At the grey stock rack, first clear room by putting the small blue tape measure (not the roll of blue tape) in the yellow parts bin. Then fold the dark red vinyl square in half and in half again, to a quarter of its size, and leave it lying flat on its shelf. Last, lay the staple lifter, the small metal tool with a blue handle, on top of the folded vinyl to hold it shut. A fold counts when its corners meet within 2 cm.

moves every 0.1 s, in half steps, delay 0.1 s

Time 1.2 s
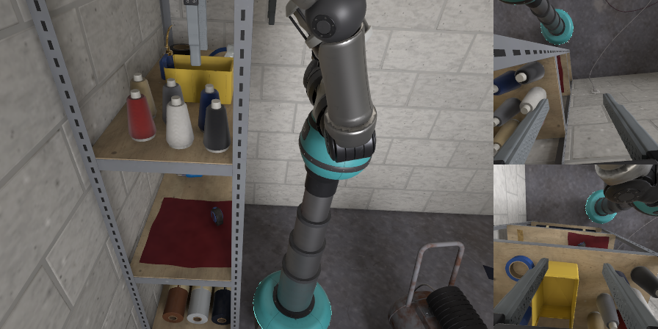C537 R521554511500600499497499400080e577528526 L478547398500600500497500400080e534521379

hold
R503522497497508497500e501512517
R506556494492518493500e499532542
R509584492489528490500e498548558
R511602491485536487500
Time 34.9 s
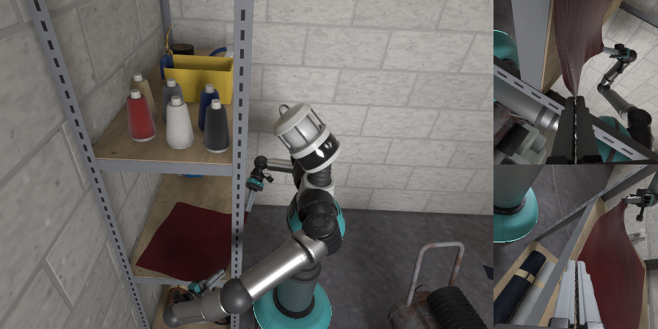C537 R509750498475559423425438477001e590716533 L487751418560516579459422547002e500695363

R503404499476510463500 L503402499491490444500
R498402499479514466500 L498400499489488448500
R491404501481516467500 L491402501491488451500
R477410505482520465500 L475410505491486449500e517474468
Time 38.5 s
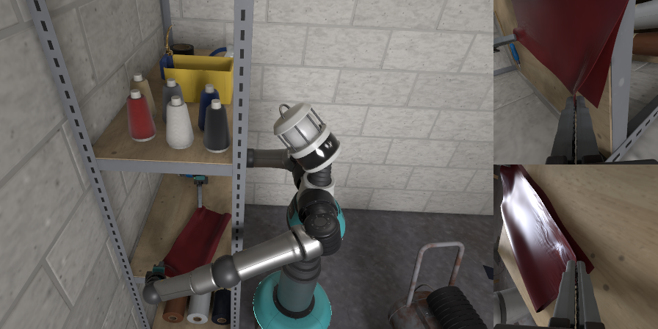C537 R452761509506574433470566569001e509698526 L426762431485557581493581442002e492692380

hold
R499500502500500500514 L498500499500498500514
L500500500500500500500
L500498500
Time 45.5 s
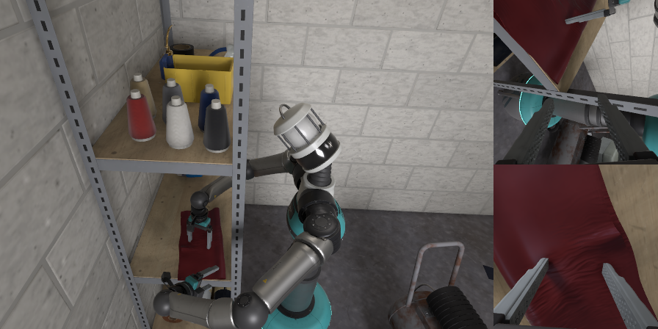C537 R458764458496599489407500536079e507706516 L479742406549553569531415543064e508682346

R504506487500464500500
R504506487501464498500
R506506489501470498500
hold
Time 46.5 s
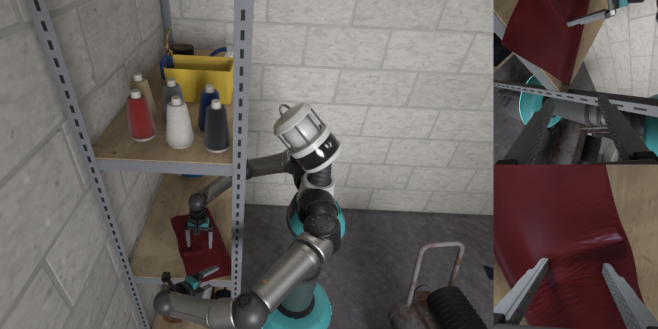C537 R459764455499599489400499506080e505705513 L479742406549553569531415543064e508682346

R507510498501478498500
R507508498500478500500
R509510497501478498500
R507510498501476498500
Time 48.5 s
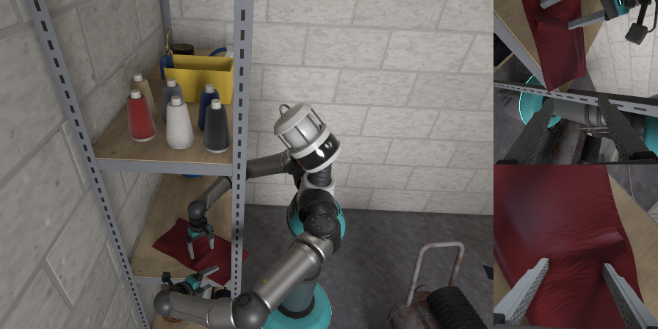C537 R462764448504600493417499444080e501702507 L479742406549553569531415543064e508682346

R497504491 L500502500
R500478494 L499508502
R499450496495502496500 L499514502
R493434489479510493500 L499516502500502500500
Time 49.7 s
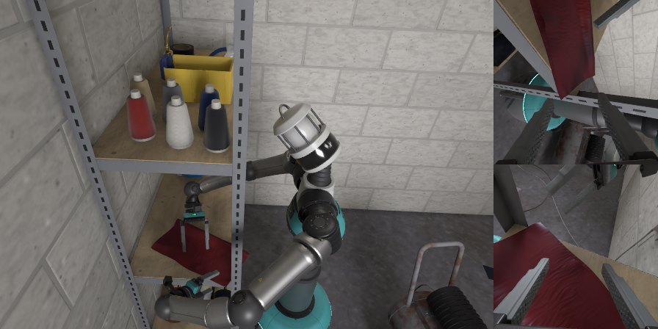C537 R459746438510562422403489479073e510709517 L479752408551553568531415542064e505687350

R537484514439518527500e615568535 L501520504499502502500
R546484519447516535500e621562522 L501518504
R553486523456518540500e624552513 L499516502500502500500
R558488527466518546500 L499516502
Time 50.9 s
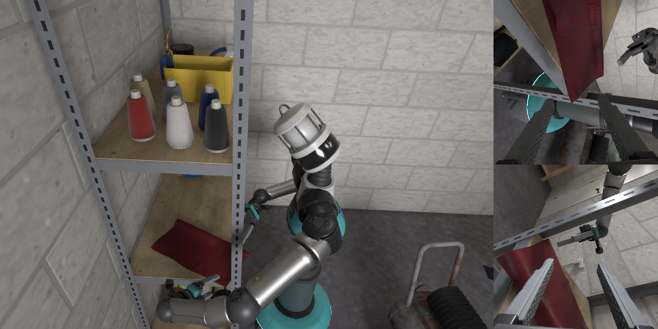C537 R500742453455513412459409507064e587723527 L480759409552553567532415542064e504692354

R559526500552504527500
R545540496544502520500
R532554493533502515500
R516562495518502508500
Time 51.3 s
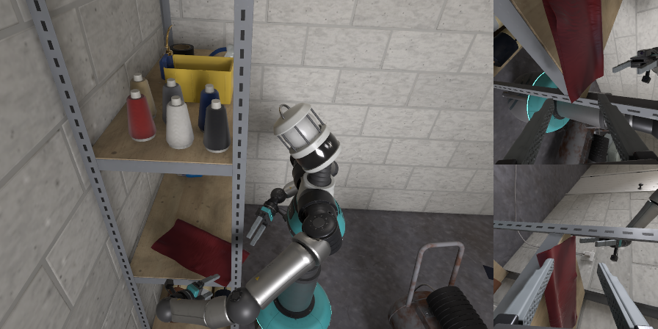C537 R511750452447534423477406474064e601712529 L480759409552553567532415542064e504692354

R507560498508500502500
R502538501
hold
hold
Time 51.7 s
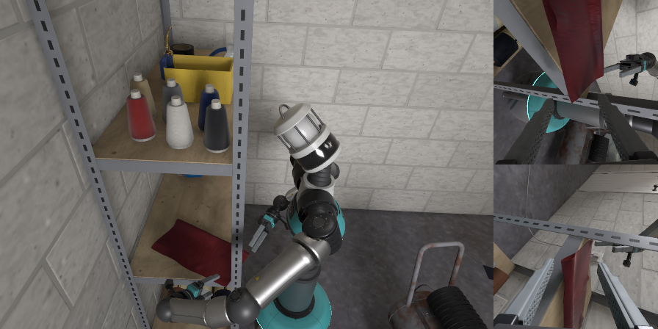C537 R512760452445537425479407469064e602714526 L480759409552553567532415542064e504692354

hold
R492506498 L506504508
R485514495499500497500 L512510514
R479520493 L517516520
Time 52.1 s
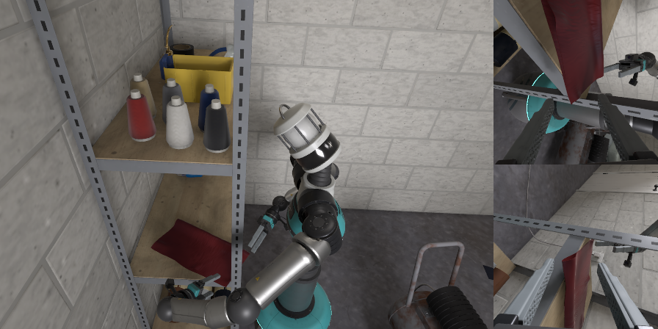C537 R511760452446538425479407469064e601715526 L480759410552553567533415542064e504692354

R478520491498502499500 L519518521
R482516486 L519518521500502500500
R486510485 L517516520
R489508488 L515514519
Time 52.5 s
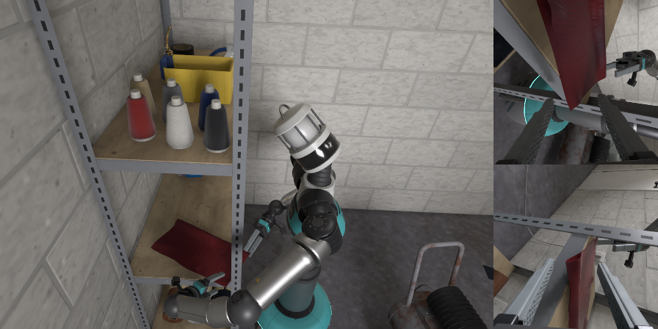C537 R507764449445537425478407471064e598720523 L484763414553553567533415541064e505693354

R494504492 L512512516
L508506509
hold
hold
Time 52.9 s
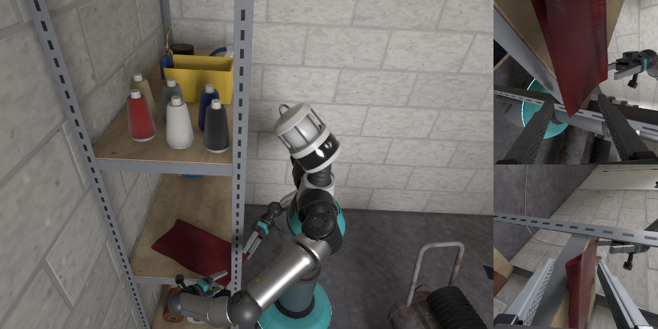C537 R506765448445537425478407471064e597722521 L486765417553553567533415541064e505695354

R500500500500500500460 L500500500500500500460
R500500500500500500460 L500500500500500500460
R500500500500500500460 L500500500500500500460
R500500500500500500460 L500500500500500500460
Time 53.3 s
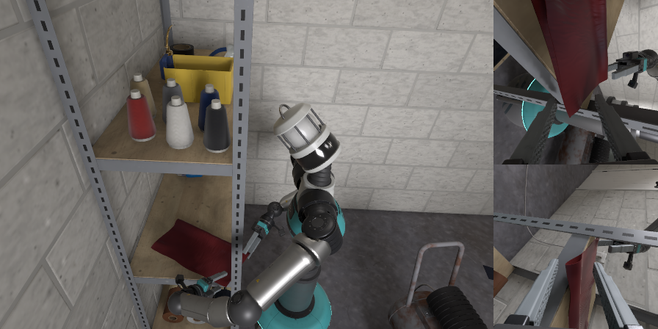C537 R506765448445537425478407471046e597722521 L486765417553553567533415541051e505695354

R500500500500500500460 L500500500500500500460
R500500500500500500467 L500500500500500500462
hold
hold
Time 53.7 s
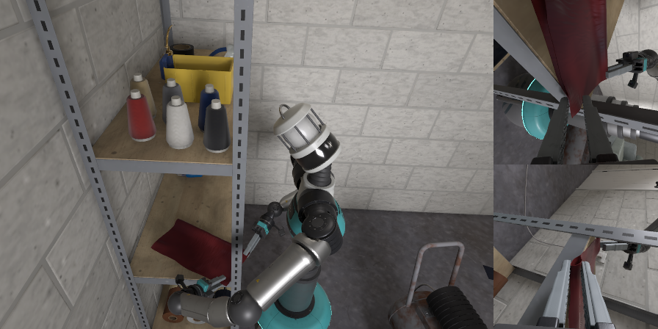C537 R506765448445537425478407471010e597722521 L486765417553553567533415541015e505695354

hold
hold
hold
hold
R499496502492496485500 L500494500495496484500
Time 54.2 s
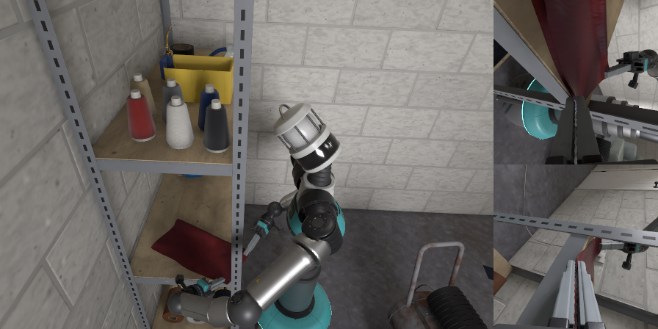C537 R506764447445536425478407471002e597722521 L486765417553553567533415541002e505695354

R497488501483492469500 L499486502492494466500
R496478501475490460500 L499476504490492453500
R498468499470490455500 L503470503487490443500
R499456497465490451500 L504458501484488440500
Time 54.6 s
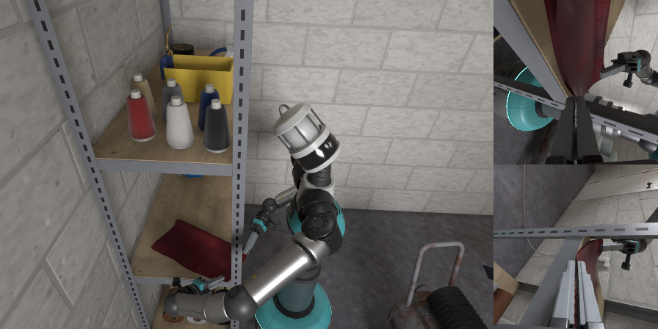C537 R505762447456536418462410480002e591722525 L486762417560544567512412547002e502697360

R499444497463490450500 L504446501484486440500
R499428497462490450500 L503430499482482439500
R498416499459492451500 L503418499479482441500e502472475
R498408499462496454500 L503408499478482445500e505458458
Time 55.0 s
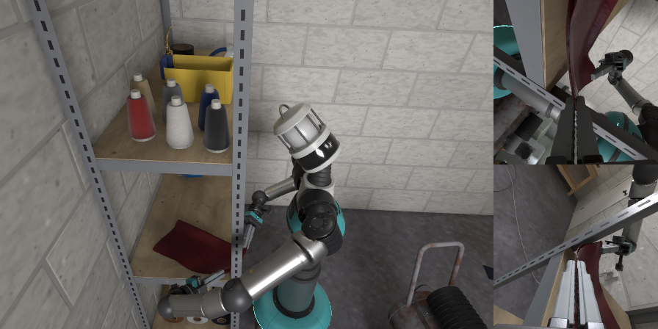C537 R505749447475525406432427498002e581722531 L487751418568523570468424556002e500698364

R498402499466500455500 L502402501479482447500e512454449
R496398499472506457500 L500400500482482450500e516454451
R489400503476512457500 L495402503484482453500
R477412512479516453500 L480412510482482450500
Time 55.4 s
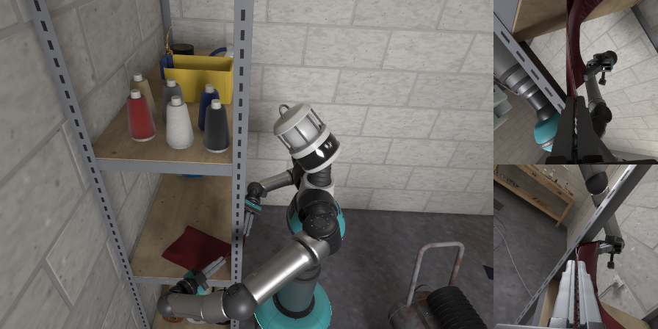C537 R505728447482508402412455513002e577720535 L487730418564508576435453559002e502688354

R462432519481518450500 L465432518481480448500
R442472530483518448500 L447472529481478448500
R430512536487518450500 L434512535480478452500
R426542539488516452500 L426540539481480456500
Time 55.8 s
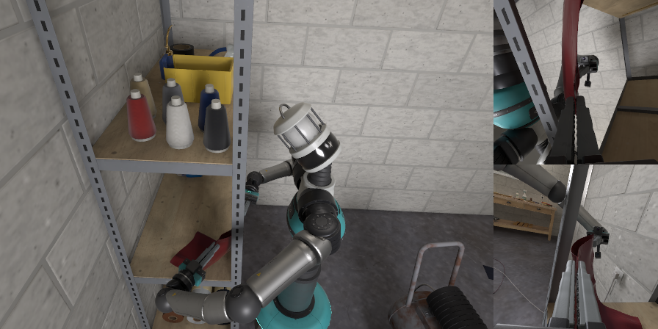C537 R498714451472503404404492527002e574714541 L480716421552497585415489552002e503683352

R431556539489514455500 L429552538482482458500
R436556534489514450500 L438554535477478455500
R442552532491514444500 L443552532472476451500
R448548530491512443500 L447546527469476452500
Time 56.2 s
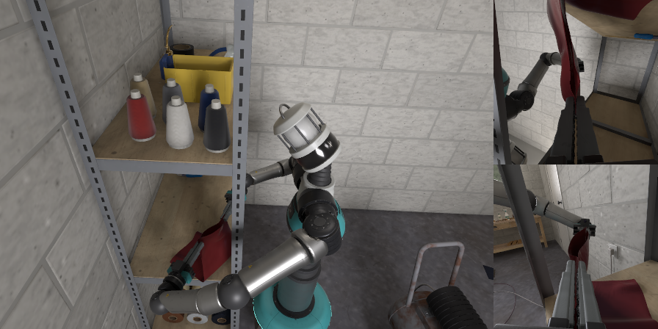C537 R482724459464505407412530536002e566715541 L465726429538495592411526538002e498691364

R453544529492512445500 L452542526470478457500
R460536525494510454500 L458534520474480462500
R469528519495506465500 L468528515480484470500
R482516511498502480500 L482516509488492484500
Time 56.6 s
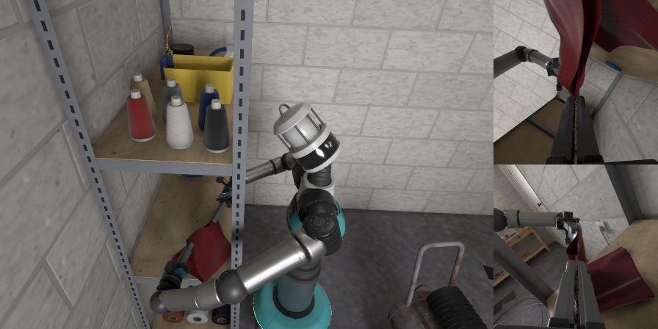C537 R472733465461514409433564538002e558713543 L454735435522506597421560514002e496693368

R494506504500502494500
hold
L500498500
hold
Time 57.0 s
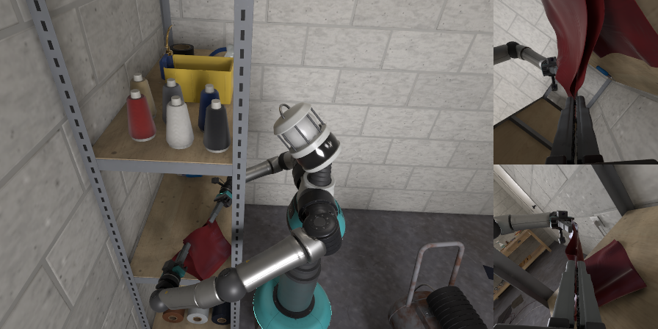C537 R469736466461516409440570538002e556713543 L452737436519509598426566508002e496693370

hold
L500500500
R497508497501502492500 L497510497496496494500
R492522493500508479500 L492528493486490485500
R482536496502514469500 L482542492478484476500
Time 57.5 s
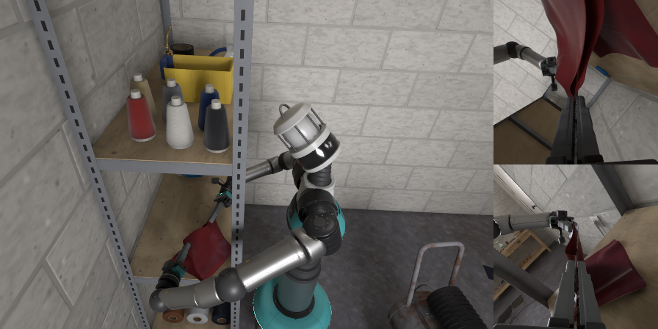C537 R469736466461517409442571539002e555713543 L452738436518510598426567507002e496693369

R475546500502516461500 L472550497471480472500
R467550504503516453500 L466554502466480468500
R466552508504516449500 L461556502462480467500
R469552511506514449500 L465552505460482468500
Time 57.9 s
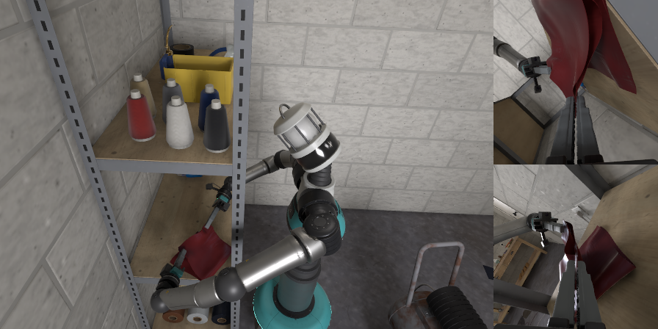C537 R464745465459530414469584544002e549711543 L447748435510527596442580483002e495692370

R475550513506510449500 L470546507459484470500
R481542515506506456500 L475540507462488473500e488500542
R485536514505502464500 L481534507469492479500e492514546
R493526508504500474500 L486524504479494487500
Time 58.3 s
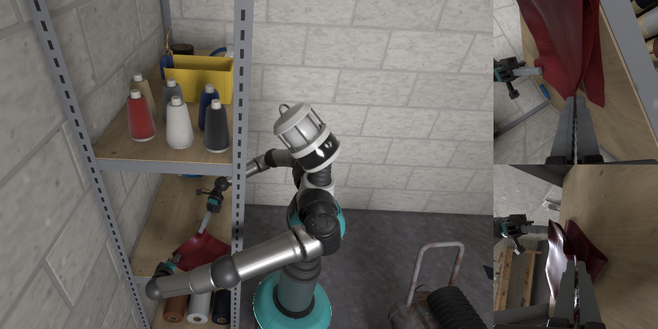C537 R457756467467546418503588548002e538708541 L441758437509552585464582454003e492691379

R498512506
L497502495498498499500
hold
hold
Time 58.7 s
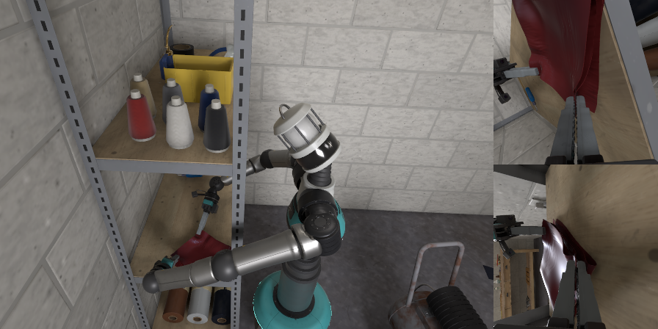C537 R456759468472550418513586549002e534708540 L440761438511559580470579446003e491693385

R500500500500500500500 L500500500500500500500
hold
hold
hold
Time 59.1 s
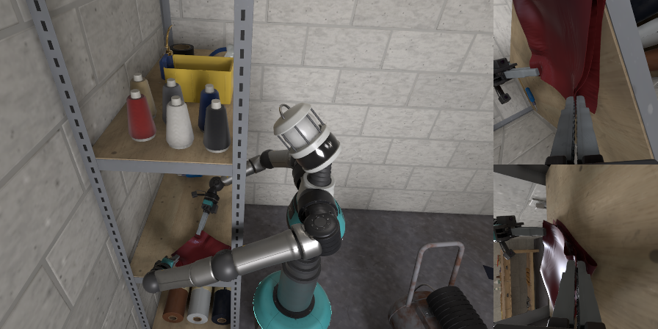C537 R456759467472550418513586549002e534709539 L440762438511559580471579446002e491693385

R500500500 L500500500
hold
hold
hold
R500500500500500500513 L500500500500500500514
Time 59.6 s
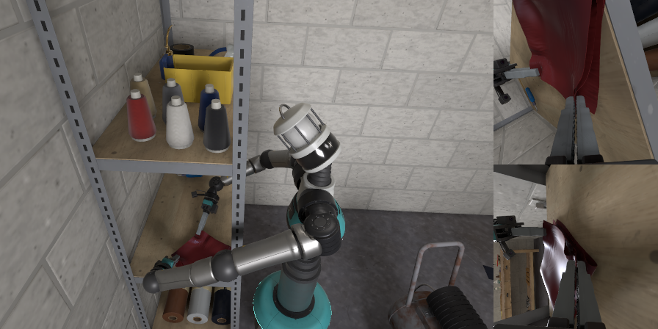C537 R456759467472550418513586549002e534709539 L440762438511559580471579446002e491693384

hold
L500500500
hold
L500500500
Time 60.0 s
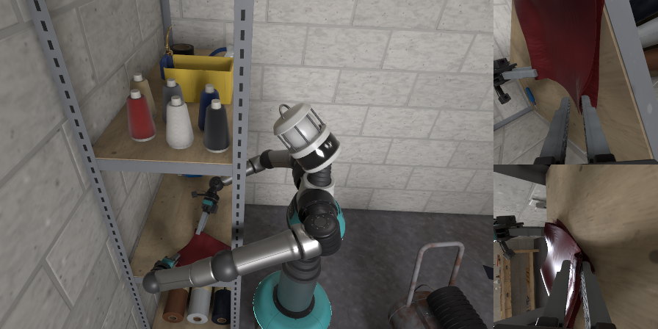C537 R456759467472550418513586549015e534709539 L440762438511559580471579446016e491693384

R507490517 L497488482
R517474539 L493472458499498502500
R519456544509494499500 L496456436
R516442528518488495540 L507450425500500500540
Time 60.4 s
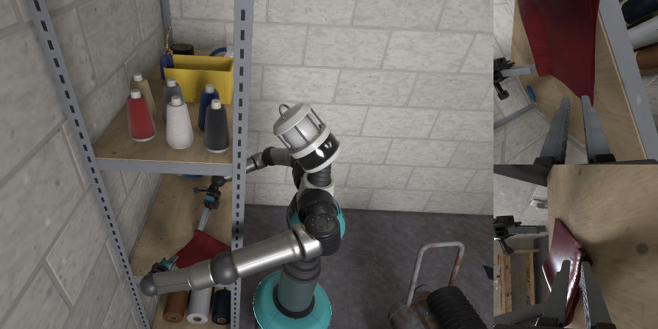C537 R458755473472551419513586550015e536706542 L439757432510559580470579446016e491690380

R505452491533480490540 L518450418501502498540
R496476453549472486540 L529450415500502500540
R492490426559472485540 L537454411500500500533
R497494417566476485540 L541456410
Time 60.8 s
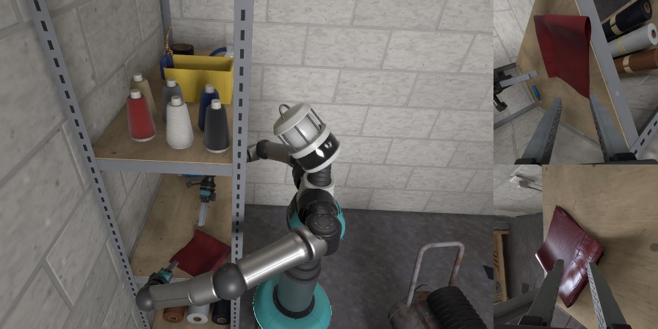C537 R459747468490575434508567574039e527697543 L443746414510559580470579446045e495679363

R505496418569484489536 L542464421
R508494416573492496500 L537470432
R511508428565498500500 L529478448
R510530444552502502500 L520484464
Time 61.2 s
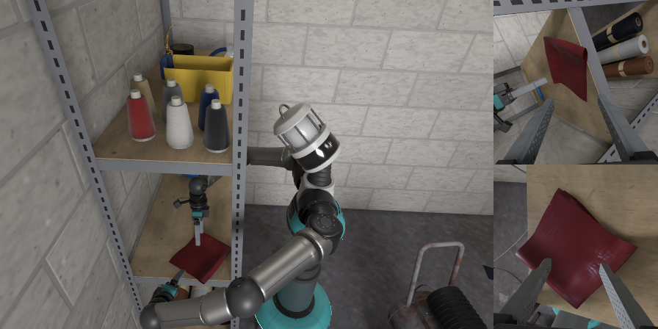C537 R461747450500598480502520598075e503692521 L452739398510559580471579446064e504671348

R509548467533502502500 L512492483
R507554485514500502500
R503542497
R500518500 L499500502
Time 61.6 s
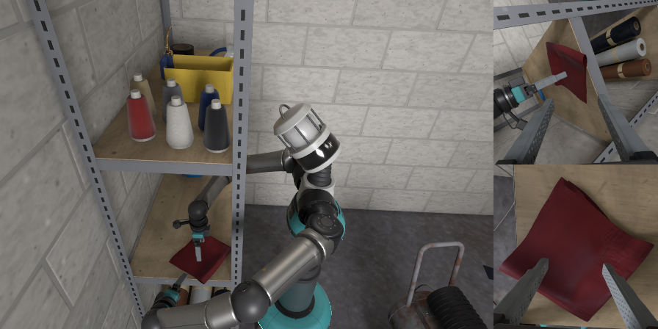C537 R462757444499600501503499600080e495692503 L454737394510559580471579446064e507669345

hold
hold
hold
R500504500
R500508500
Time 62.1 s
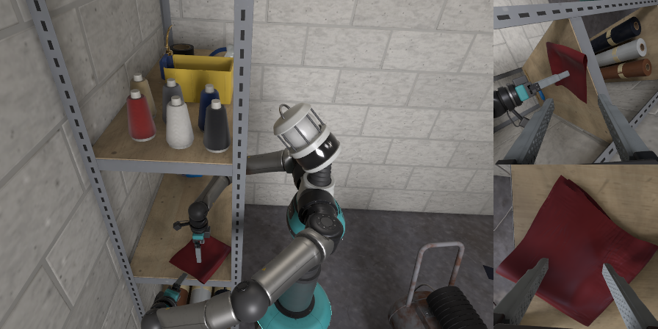C537 R462758444498600500503500600080e496693503 L454737394510559580471579446064e507669345

R500512500
R500512500
R500512500
R500510500
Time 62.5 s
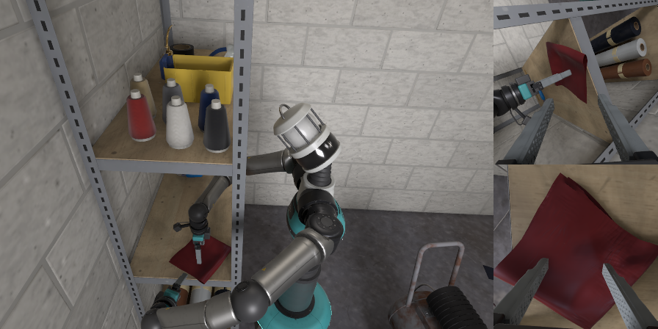C537 R462760444499600500503500600080e496694503 L454737394510559580471579446064e507669345

R500510500
R500510500
R500512500
R500512500
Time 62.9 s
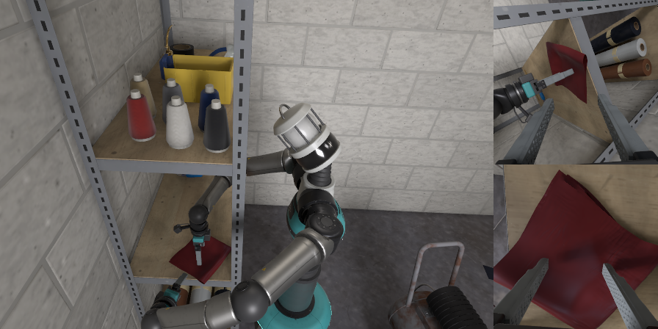C537 R462762444499600500503500600080e496696503 L454737394510559580471579446064e507669345

R500512500
R500512500
R500500500
hold
